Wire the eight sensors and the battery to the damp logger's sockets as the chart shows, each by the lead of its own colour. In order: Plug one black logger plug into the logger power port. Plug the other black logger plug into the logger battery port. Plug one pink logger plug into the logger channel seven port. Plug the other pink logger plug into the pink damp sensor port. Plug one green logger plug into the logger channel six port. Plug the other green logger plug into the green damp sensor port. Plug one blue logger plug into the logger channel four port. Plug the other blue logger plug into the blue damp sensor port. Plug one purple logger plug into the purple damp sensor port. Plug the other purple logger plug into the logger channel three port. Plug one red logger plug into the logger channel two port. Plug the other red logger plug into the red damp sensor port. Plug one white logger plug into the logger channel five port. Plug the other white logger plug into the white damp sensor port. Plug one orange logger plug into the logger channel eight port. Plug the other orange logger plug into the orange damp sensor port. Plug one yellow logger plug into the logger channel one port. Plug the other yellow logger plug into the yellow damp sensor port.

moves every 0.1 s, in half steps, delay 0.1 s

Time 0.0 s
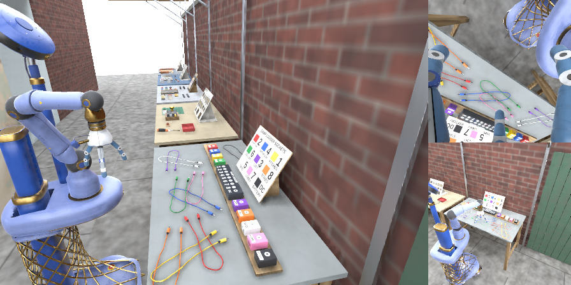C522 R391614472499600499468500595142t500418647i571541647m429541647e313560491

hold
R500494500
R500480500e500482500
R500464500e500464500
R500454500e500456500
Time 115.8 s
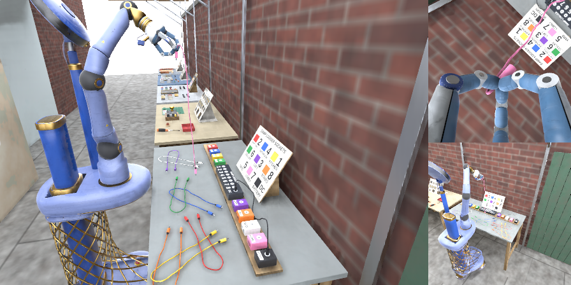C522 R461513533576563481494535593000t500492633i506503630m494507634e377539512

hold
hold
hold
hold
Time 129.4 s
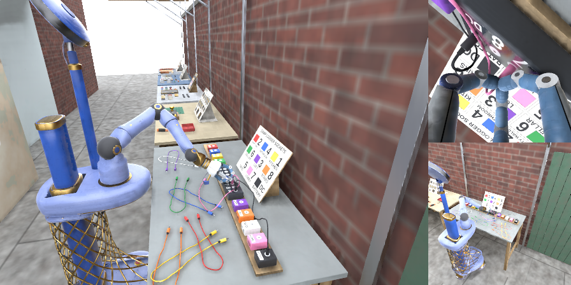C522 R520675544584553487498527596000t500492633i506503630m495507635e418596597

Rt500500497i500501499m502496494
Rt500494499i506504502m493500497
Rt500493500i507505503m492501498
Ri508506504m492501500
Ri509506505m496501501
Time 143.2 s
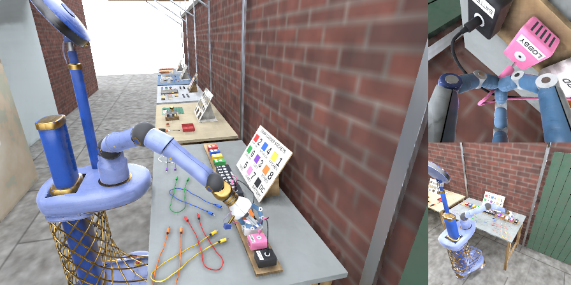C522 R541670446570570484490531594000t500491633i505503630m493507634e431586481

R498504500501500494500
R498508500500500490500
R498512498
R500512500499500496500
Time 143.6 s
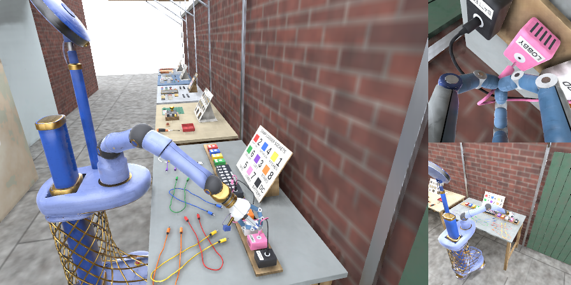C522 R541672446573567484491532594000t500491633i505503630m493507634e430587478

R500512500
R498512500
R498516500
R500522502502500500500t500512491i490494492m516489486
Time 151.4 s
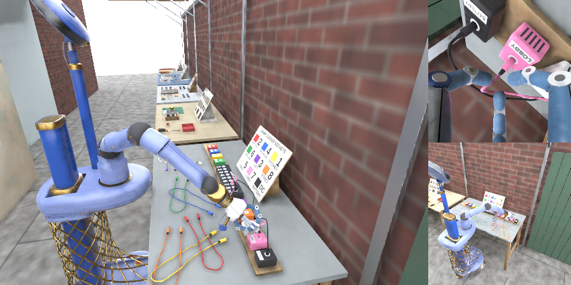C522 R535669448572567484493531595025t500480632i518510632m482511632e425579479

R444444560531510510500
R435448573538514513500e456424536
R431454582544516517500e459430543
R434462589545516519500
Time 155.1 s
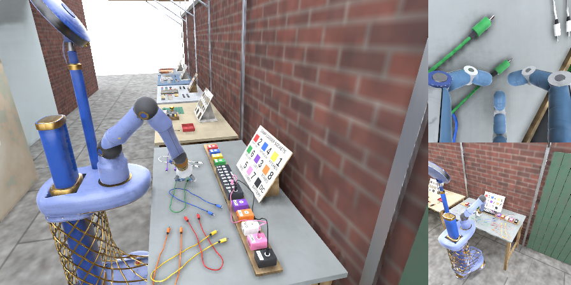C522 R457690571506582557591472531025t500480632i518510632m482511632e433570501

R499524514
R499518506
R500514502
R502514502t500503501i498498500m501498501
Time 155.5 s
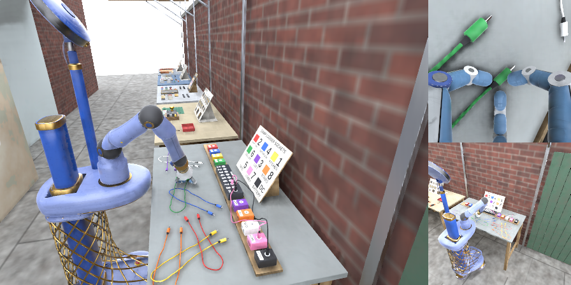C522 R457694574507582557591472530024t500481631i518510632m483512632e435574499

R502516502t500504501i496497500m502496500
R504518503t500504501
Rt500504501i496498500m502495500
Ri496498500m502495501
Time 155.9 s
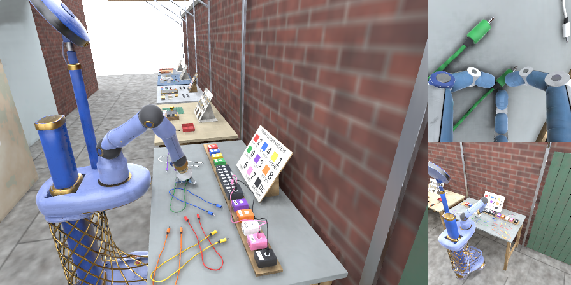C522 R457694574506582556591473530017t500485631i514508633m486512632e435573500

Rt500503501i499500500
Rt500503501m502496501
Rt500503501m502496500
R504514503502500498500t500498502i500500501m502495501
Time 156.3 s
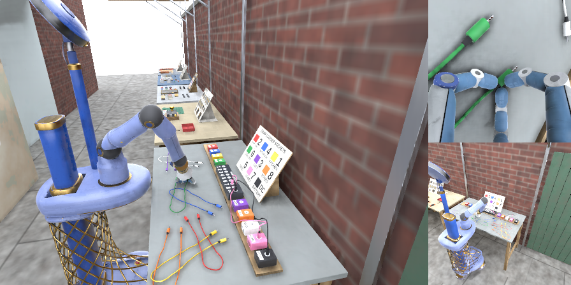C522 R457694574506582556591472530011t500489631i514509632m490509632e435574499

R504510503t500498501m502495500
R503504505t500502499i496497498m502495497
R503494505
R502480502m502497497
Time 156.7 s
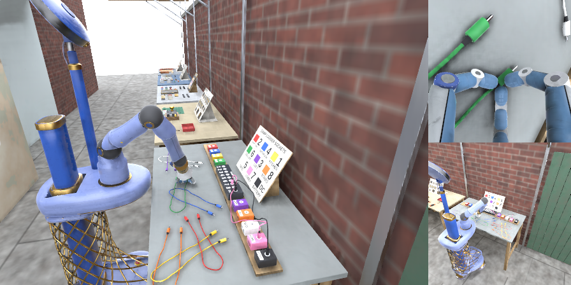C522 R457694574507582556591472530009t500489632i513507632m491506632e435574499

R500462500t500503499i497498498m503498498
R500450500t500504498i497498498m504497497
R500456500i497498498m505496497e472450531
R500468500t500505497i497498498m506495496e477464526
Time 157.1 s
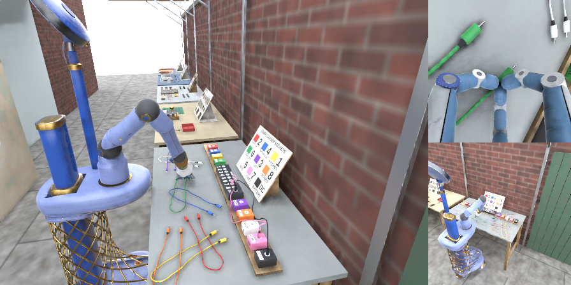C522 R457686574507582557591471530005t500490632i509506630m491506632e429564504

R500484502i496498498m506495495e487482514
Rt500506496i496498498m507494494e497496504
R500500500t500506497i497498499m508494494
R500500498t500507496i496498498m509493493
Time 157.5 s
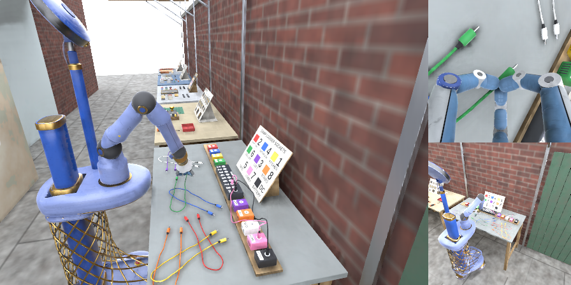C522 R457683574507582557591472530002t500491632i507504628m492507632e428561506

R500498498t500508496i496497498
R501486494498498498500t500508495i495497497m510492492
R500468490495496493500t500509494i494496496m511491491
R499442482489490486500t500509494m512490490
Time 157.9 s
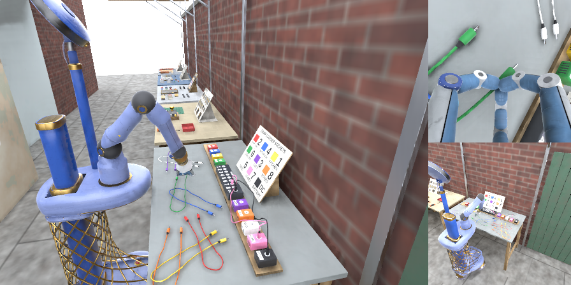C522 R458682574507582557591471531001t500492632i506504629m492507632e426560507

R501418474483486481500
R500398467479480480500t500510493i492495494m513490489
R501384464477476483500t500511492i491494493m514489487
R503380464475474491500t500512491i490494492m515489486
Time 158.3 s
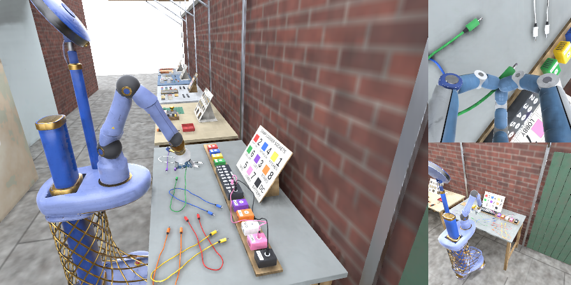C522 R458662567513587547581463546001t500492632i506504629m493507633e399541524

R503382466471474503500t500513491
R504384466469472512500i489493491m516488485
R503382466468470520500t500513490i488493490m517487484
R500380467470468521500t500514490
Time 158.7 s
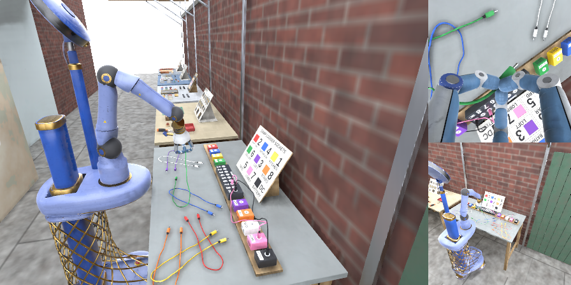C522 R458639560506595532572474565001t500492633i506504629m493507633e386537530

R497378471474464517500m517487483
R495370473477462514500t500514489i488492490
R492370476480460510500
R490368478482458507500
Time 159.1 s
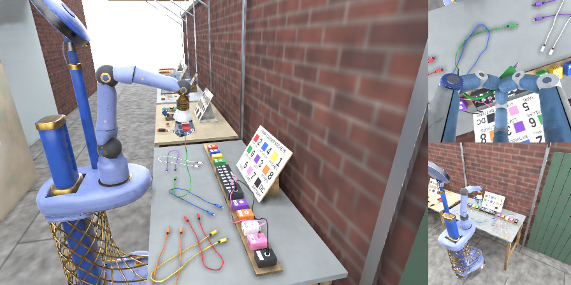C522 R457609552488599509552498585000t500493633i506504629m493507633e385537531

R490366480484458501500
R489368482485458495500
R489366484485456491500
R491368484487458485500
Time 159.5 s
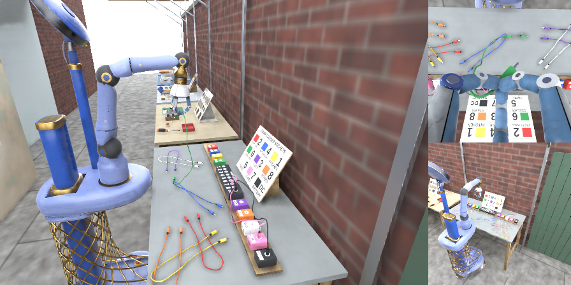C522 R455579547490599494523508597000t500493633i506504629m493507634e385537532

R494374487486460479500
R496380487485462471500
R496384489484466464500
R496392491484470458500
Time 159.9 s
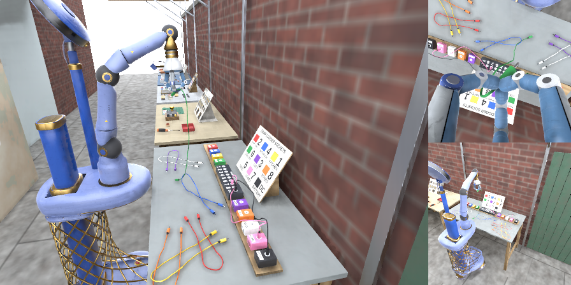C522 R454555544508598485500515599000t500493633i506504629m493507634e384537533

R497400495483474452500
R497408504483478450500
R495416513485484450500
R495430524490488457500e441502519
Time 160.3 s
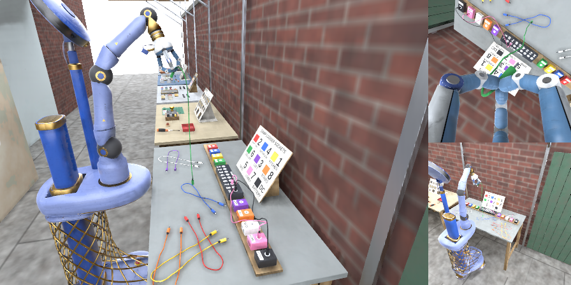C522 R454531543547585478488531594000t500493633i506504629m493507634e372537536

R492448533492492466500e456502518
R493468537494496478500e475502512
R493482535498498487500t500513490i489493491m516487485e491502506
R497492524t500510492i492495494m513489488
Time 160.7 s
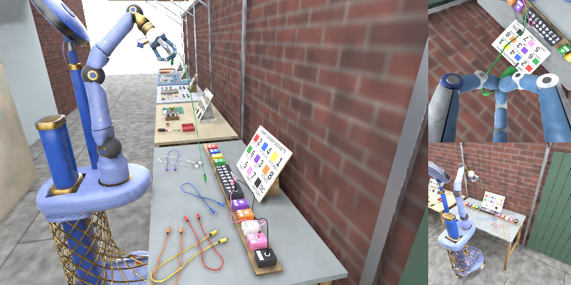C522 R453520550565572476491538592000t500493633i506504629m493507634e366537538

R497498516
hold
hold
hold
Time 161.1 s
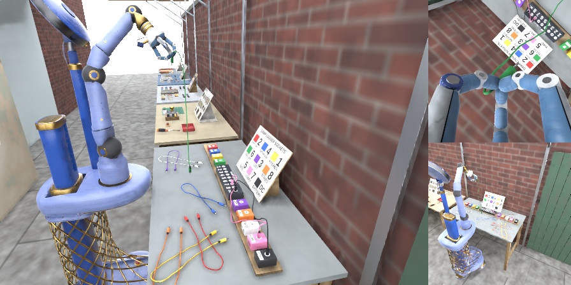C522 R452520553566571477491538592000t500493633i506504630m493507634e367537538

R500500500498500500500
hold
hold
hold
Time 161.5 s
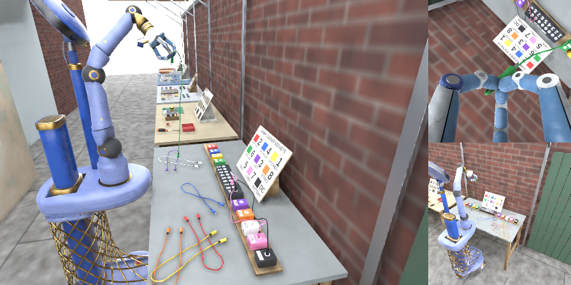C522 R452520553567571476491539592000t500493633i506504630m493507634e366537539

hold
hold
hold
hold
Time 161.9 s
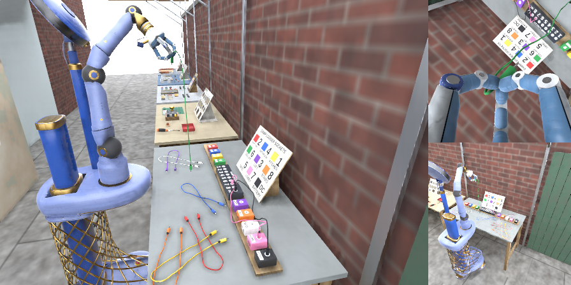C522 R452520553567571476491539592000t500493633i506504630m493507634e367537539

hold
hold
hold
hold
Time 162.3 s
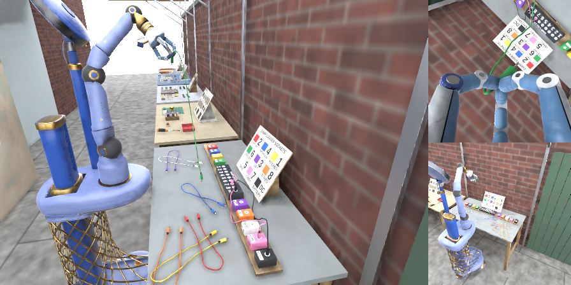C522 R452520553567571476491539592000t500493633i506504630m493507634e367537539

hold
hold
hold
hold
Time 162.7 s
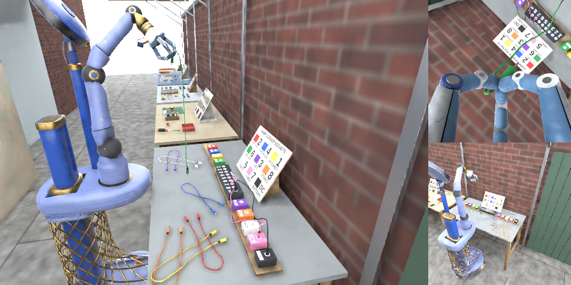C522 R452520553567571476491539592000t500493633i506504630m493507634e367537539

hold
hold
hold
hold
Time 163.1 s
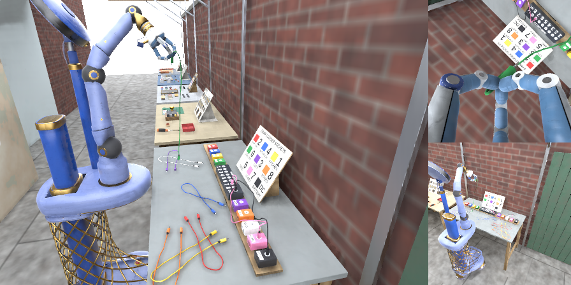C522 R452520553567571476491539592000t500493633i506504630m493507634e367537539

hold
hold
hold
hold
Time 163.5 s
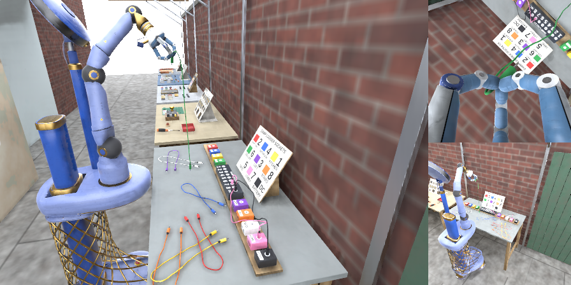C522 R452520553567571476491539592000t500493633i506504630m493507634e367537539

hold
hold
hold
hold
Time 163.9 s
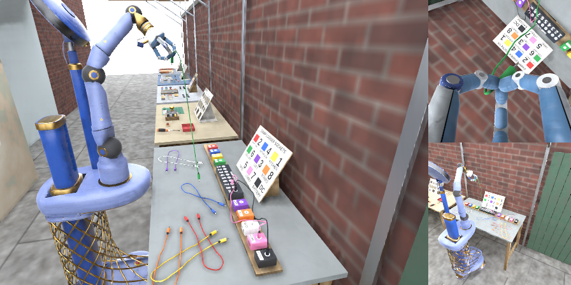C522 R452520553567571476491539592000t500493633i506504630m493507634e367537539

hold
hold
hold
hold
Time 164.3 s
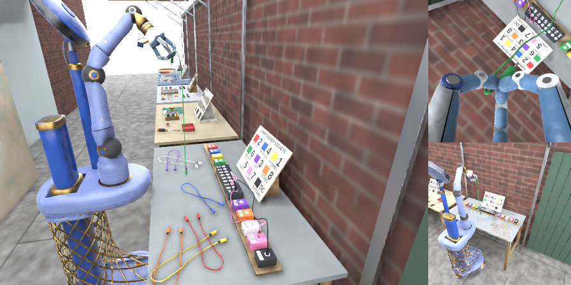C522 R452520553567571476491539592000t500493633i506504630m493507634e367537539

hold
hold
hold
hold
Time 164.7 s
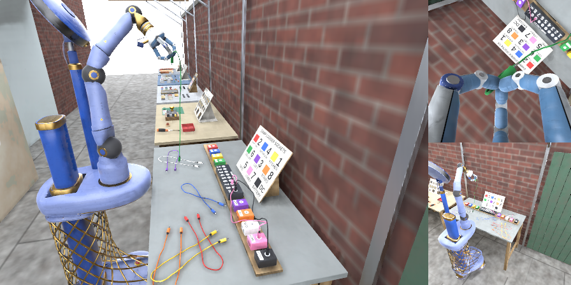C522 R452520553567571476491539592000t500493633i506504630m493507634e367537539

hold
hold
hold
hold
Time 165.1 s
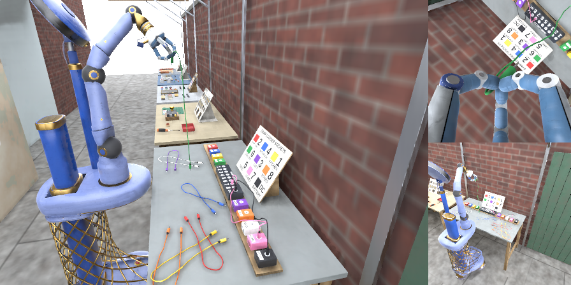C522 R452520553567571476491539592000t500493633i506504630m493507634e367537539

hold
hold
hold
hold
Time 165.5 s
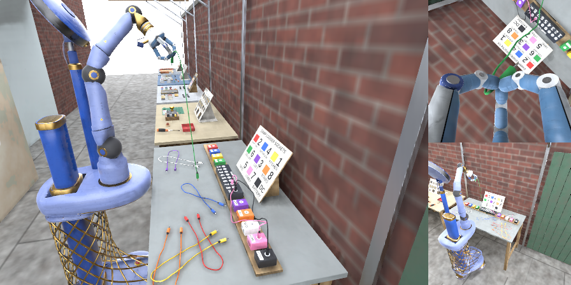C522 R452520553567571476491539592000t500493633i506504630m493507634e367537539

hold
hold
hold
hold
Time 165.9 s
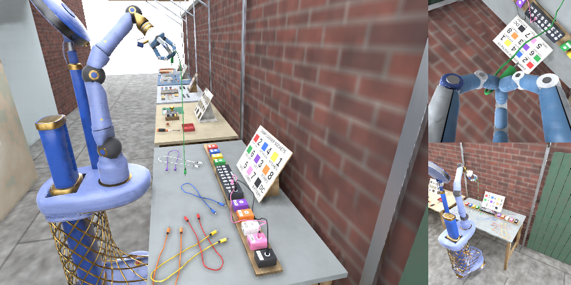C522 R452520553567571476491539592000t500493633i506504630m493507634e367537539

hold
hold
hold
hold
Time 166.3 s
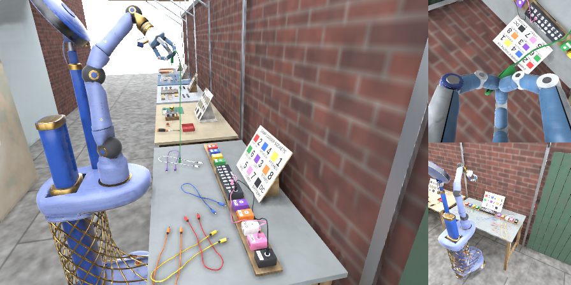C522 R452520553567571476491539592000t500493633i506504630m493507634e367537539

hold
hold
hold
hold
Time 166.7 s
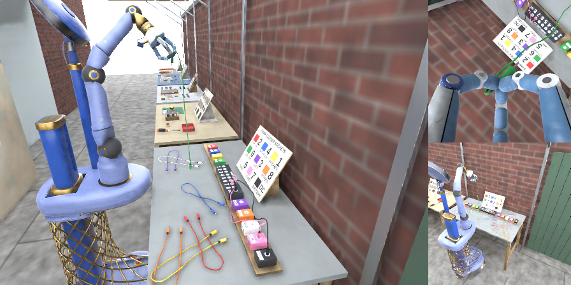C522 R452520553567571476491539592000t500493633i506504630m493507634e367537539

hold
hold
hold
hold
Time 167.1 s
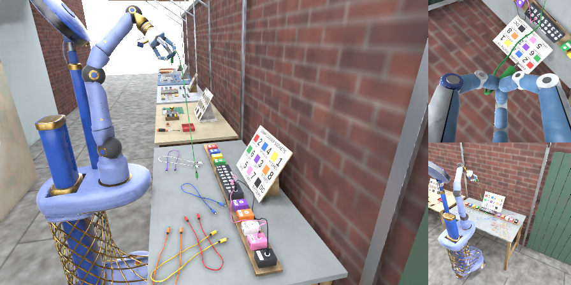C522 R452520553567571476491539592000t500493633i506504630m493507634e367537539

hold
hold
hold
hold
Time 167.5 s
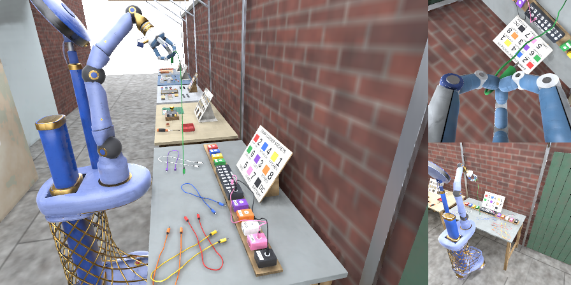C522 R452520553567571476491539592000t500493633i506504630m493507634e367537539

hold
hold
hold
hold
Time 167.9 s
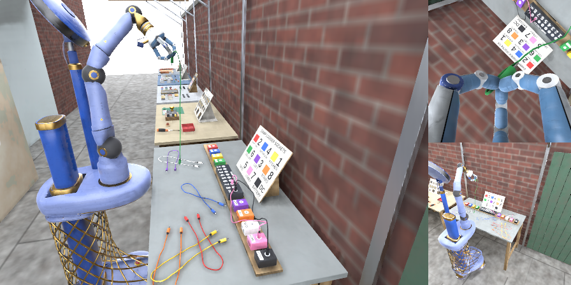C522 R452520553567571476491539592000t500493633i506504630m493507634e366537539

hold
hold
hold
hold
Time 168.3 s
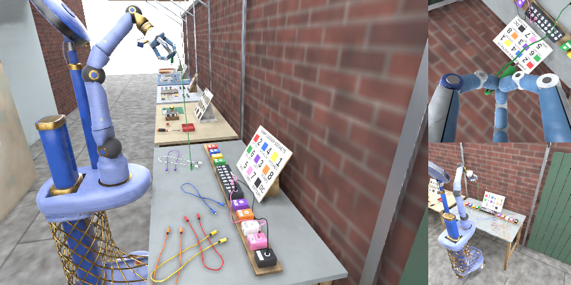C522 R452520553567571476491539592000t500493633i506504630m493507634e367537539

hold
hold
hold
hold
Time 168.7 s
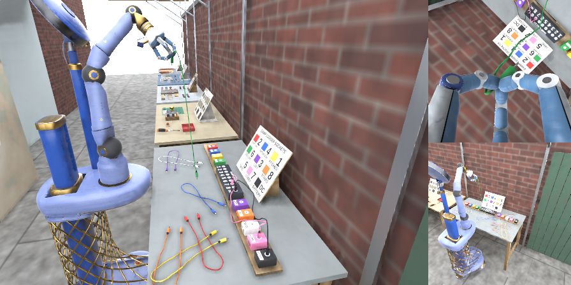C522 R452520553567571476491539592000t500493633i506504630m493507634e367537539

hold
hold
hold
hold
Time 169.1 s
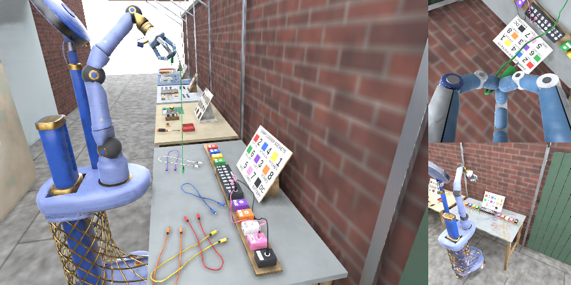C522 R452520553567571476491539592000t500493633i506504630m493507634e367537539

hold
hold
hold
hold
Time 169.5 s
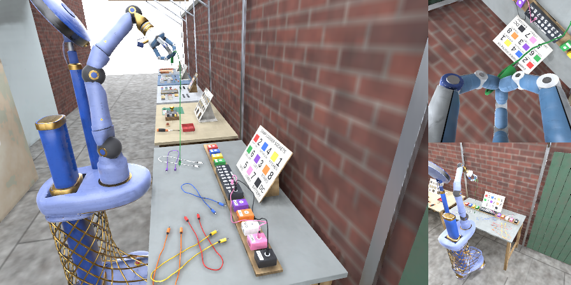C522 R452520553567571476491539592000t500493633i506504630m493507634e367537539

hold
hold
hold
hold
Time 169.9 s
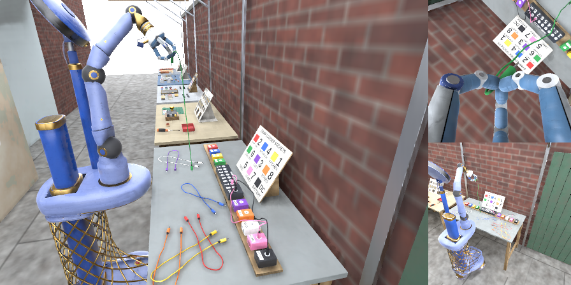C522 R452520553567571476491539592000t500493633i506504630m493507634e367537539

hold
hold
hold
hold
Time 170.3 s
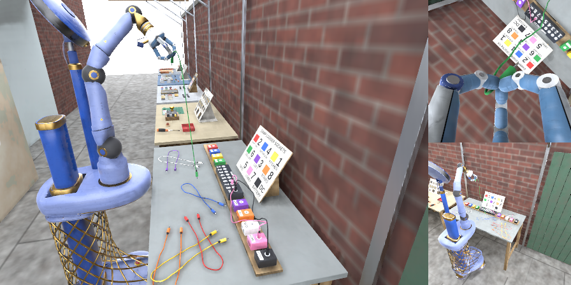C522 R452520553567571476491539592000t500493633i506504630m493507634e367537539

hold
hold
hold
hold
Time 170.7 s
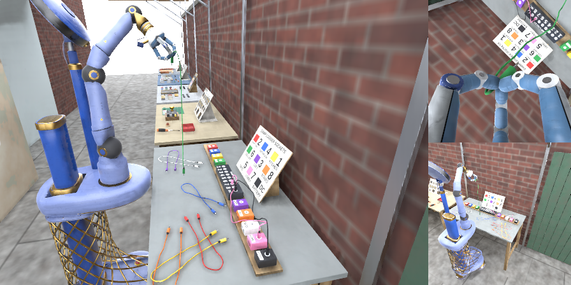C522 R452520553567571476491539592000t500493633i506504630m493507634e366537539

hold
hold
hold
hold
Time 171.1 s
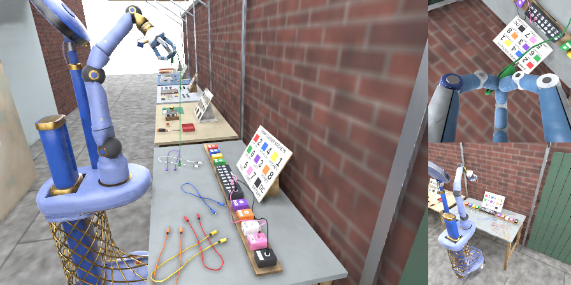C522 R452520553567571476491539592000t500493633i506504630m493507634e366537539

hold
hold
hold
hold
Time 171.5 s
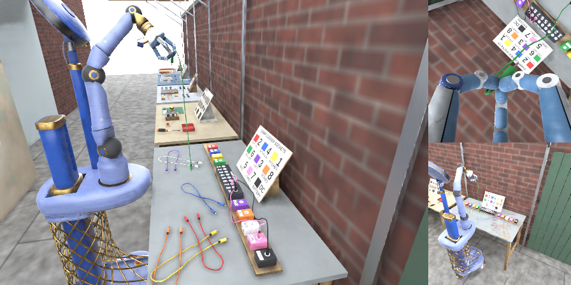C522 R452520553567571476491539592000t500493633i506504630m493507634e367537539

hold
hold
hold
hold
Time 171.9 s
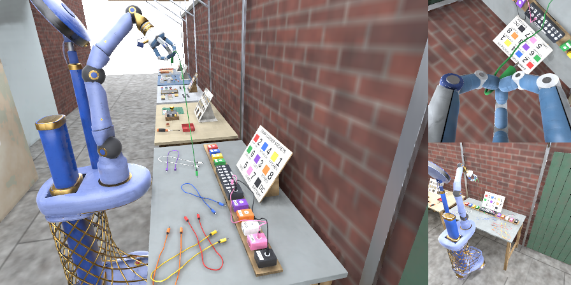C522 R452520553567571476491539592000t500493633i506504630m493507634e367537539

hold
hold
hold
hold
